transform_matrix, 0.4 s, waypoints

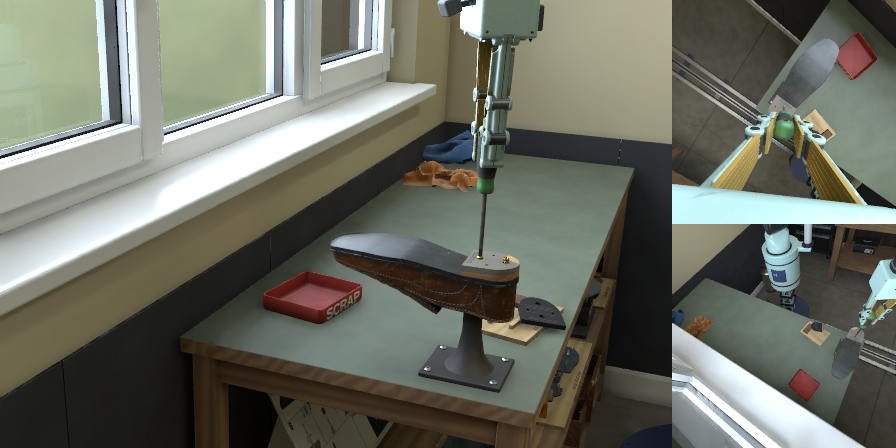R 629 590 1142, -1 0 -100, 24 -97 0, 31. Base. Camera 691 1876 1429, 12 -94 -31, -99 -13 2
matrix: 0.972 0.236 -0.006 0.629 0.236 -0.972 -0.002 0.590 -0.006 0.001 -1.000 1.142; gripper: 0.031
base: 0.000 0.000 0.000

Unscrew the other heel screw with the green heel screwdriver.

matrix: 0.903 0.430 -0.005 0.630 0.430 -0.903 -0.003 0.590 -0.005 0.001 -1.000 1.147; gripper: 0.000
